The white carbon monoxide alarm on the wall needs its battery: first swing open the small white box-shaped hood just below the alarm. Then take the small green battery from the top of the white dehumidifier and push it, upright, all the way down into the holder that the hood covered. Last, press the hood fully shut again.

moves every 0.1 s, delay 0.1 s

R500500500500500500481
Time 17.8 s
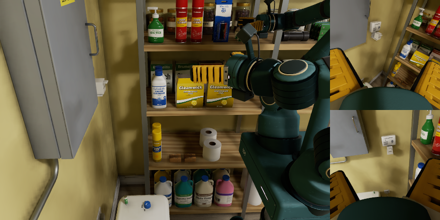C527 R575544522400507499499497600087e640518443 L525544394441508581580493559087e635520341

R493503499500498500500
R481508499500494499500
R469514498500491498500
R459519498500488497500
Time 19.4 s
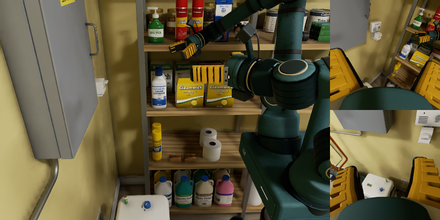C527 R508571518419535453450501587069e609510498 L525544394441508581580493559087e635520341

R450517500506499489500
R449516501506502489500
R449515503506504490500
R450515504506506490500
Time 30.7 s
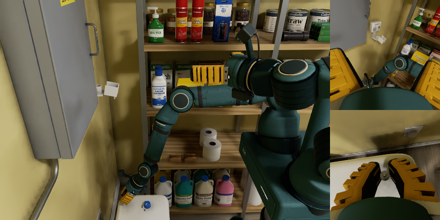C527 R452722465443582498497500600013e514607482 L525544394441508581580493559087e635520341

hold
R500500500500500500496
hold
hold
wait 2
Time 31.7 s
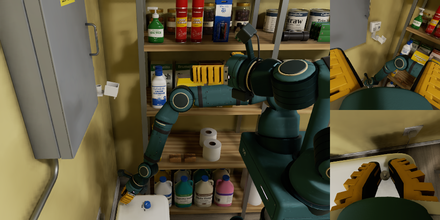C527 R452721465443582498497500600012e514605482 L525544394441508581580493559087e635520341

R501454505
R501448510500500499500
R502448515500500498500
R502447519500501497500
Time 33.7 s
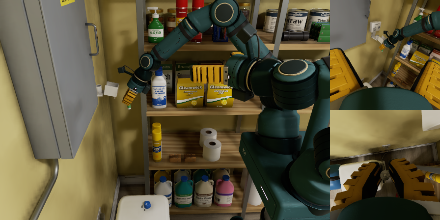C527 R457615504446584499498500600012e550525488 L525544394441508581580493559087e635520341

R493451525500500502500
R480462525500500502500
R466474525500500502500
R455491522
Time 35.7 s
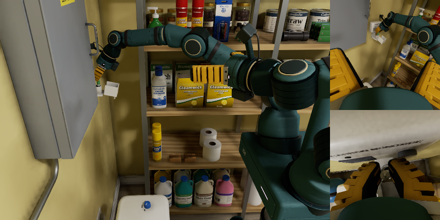C527 R421599525443582499498500600012e527555494 L525544394441508581580493559087e635520341

R500506500
R500506500
R500506500
R500506500
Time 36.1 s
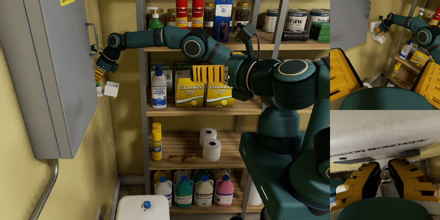C527 R420602525443582499498500600012e527555494 L525544394441508581580493559087e635520341

R500506500
R500505500
R500505500
R500506500
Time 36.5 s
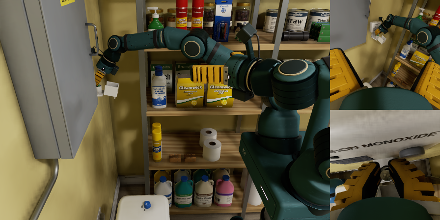C527 R420604525443582499498500600012e526556494 L525544394441508581580493559087e635520341

R500506501
R500505501
R500505500
R500504499
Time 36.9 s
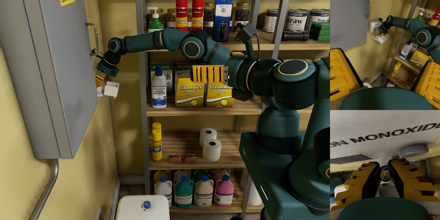C527 R420606526443582499498500600012e526556495 L525544394441508581580493559087e635520341

R500504499
hold
hold
R500500500
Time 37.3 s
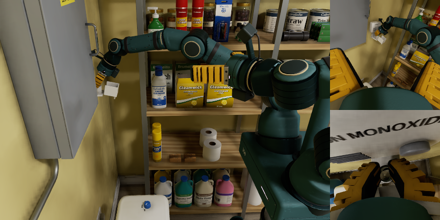C527 R421607525442582499498500600013e526556494 L525544394441508581580493559087e635520341

hold
R499501500
hold
hold
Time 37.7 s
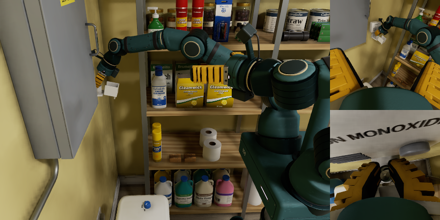C527 R420607525443582499498500600013e526556494 L525544394441508581580493559087e635520341

hold
R500501500500500500519
hold
hold
hold
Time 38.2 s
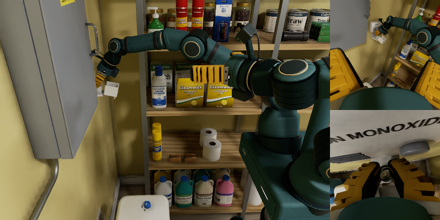C527 R421607526443582499498500600013e526556494 L525544394441508581580493559087e635520341

hold
hold
R505494500
R514485500
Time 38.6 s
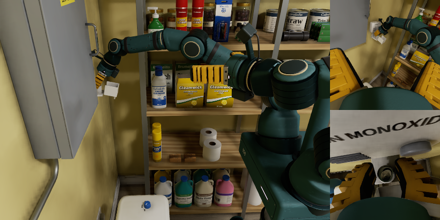C527 R421607525443582499498500600032e526556494 L525544394441508581580493559087e635520341

R527479501
R541480501500499500500
R549490502
R554502501500500500500
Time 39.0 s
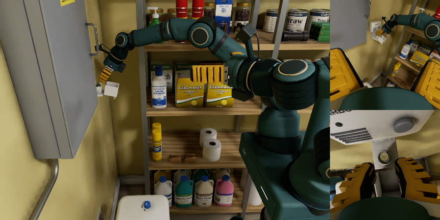C527 R431600526442582499498500600032e535542494 L525544394442508581580493559087e635520341

R549517501500500500480
R541532500
R527545501
R513553501
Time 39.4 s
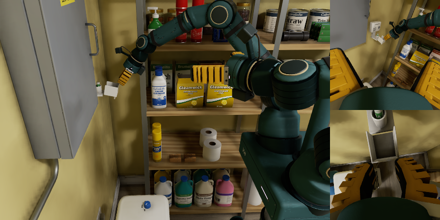C527 R451606526442581499498500600032e550529498 L525544394442508581580493559087e635520341

R497553500
R483548500
R473532499
R468515499
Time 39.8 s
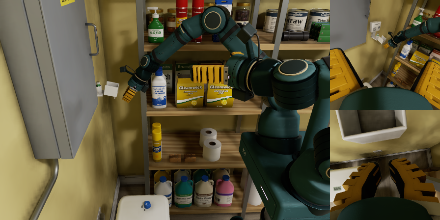C527 R452627526442582499498500600015e543537503 L525544394441508581580493559087e635520341

R475500499500500501500
R490491499
R501484500
R504479500
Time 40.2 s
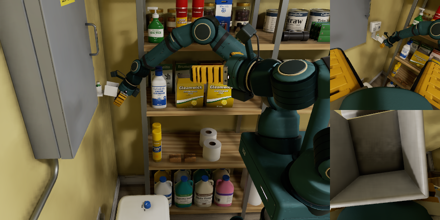C527 R442630526442581499498500600015e536544501 L525544394441508581580493559087e635520341

R500476500
R495474500500500500506
R489474499
R486478499
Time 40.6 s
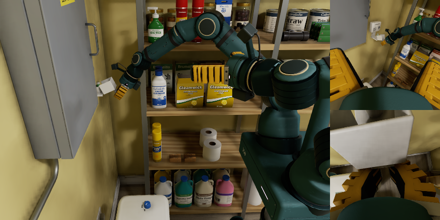C527 R443620526442581499498500600014e539539499 L525544394441508581580493559087e635520341

R486481499
R487486500
R490490500
R492492500
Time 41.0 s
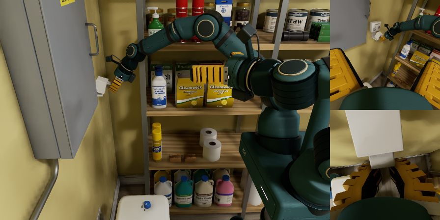C527 R438612526442582498498500600014e538540496 L525544394441508581580493559087e635520341

R494495500
R495497500
hold
R497498500500500500500
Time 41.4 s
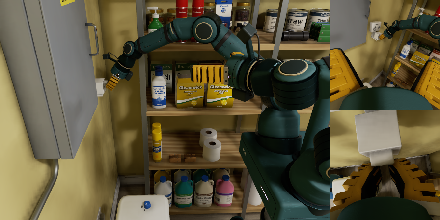C527 R435610526442582499498500600014e536541495 L525544394441508581580493559087e635520341

hold
hold
R508498500
R521497500500500500540
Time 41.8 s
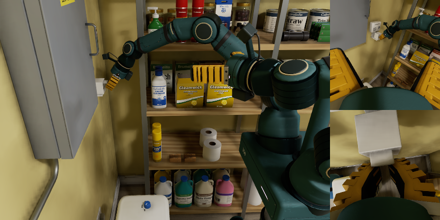C527 R435610526442582499498500600014e536541495 L525544394441508581580493559087e635520341

R534492500500500500540
R538484498500500500540
R533476496500500500540
R525473496500500499540
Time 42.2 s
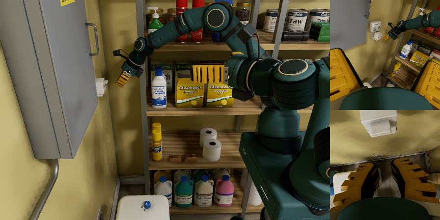C527 R449605525442581499498500600032e546531496 L525544394441508581580493559087e635520341

R517476496500500499540
R511481497500500499531
R506489499
hold
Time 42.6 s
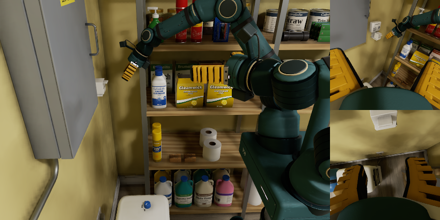C527 R456596524442582499498500600064e555524494 L525544394441508581580493559087e635520341

hold
hold
hold
hold
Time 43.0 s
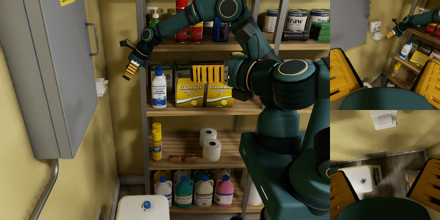C527 R456596524443582499498500600087e556523494 L525544394441508581580493559087e635520341

hold
hold
hold
hold
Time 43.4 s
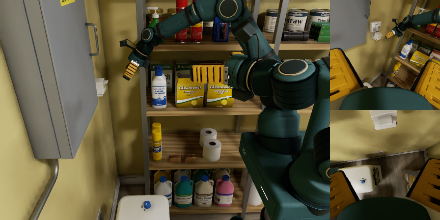C527 R456596524443582499498500600087e556523494 L525544394441508581580493559087e635520341

hold
hold
hold
hold
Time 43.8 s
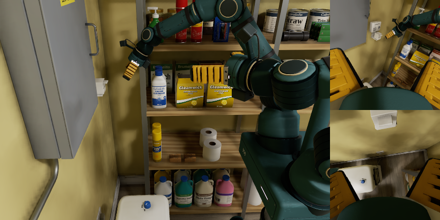C527 R456596524443582499498500600087e556523494 L525544394441508581580493559087e635520341

done
